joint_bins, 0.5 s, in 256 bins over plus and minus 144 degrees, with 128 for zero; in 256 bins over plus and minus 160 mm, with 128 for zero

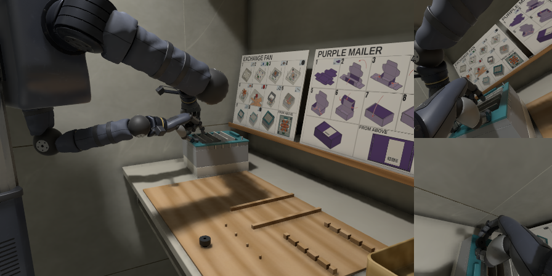R joints 61 18 -75 83 49 -57 22, 582 39 940, 0 -1 -100, 73 69 0, 25, tips 14 28 124, 24 68 125, 6 68 125, -9 40 61, -21 39 55. L joints 6 2 -47 99 -56 -36 60, 524 -83 945, 70 -21 -69, -66 19 -73, 11, tips 15 -29 123, 15 -66 125, 6 -44 74, -10 -40 66, -21 -40 59. Torso joints 786. Base. Camera -275 -886 1189, 71 67 -22, 69 -73 -3

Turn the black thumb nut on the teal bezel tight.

132 123 129 109 164 123 68 65 128 129 128 128 127 128 128 127 128 128 128 131 128 128 130 128 128 128 128 128 128 128 84 127 128 129 128 128 128 128 128 128 128 128 128 128 128 128 128 128 128 128
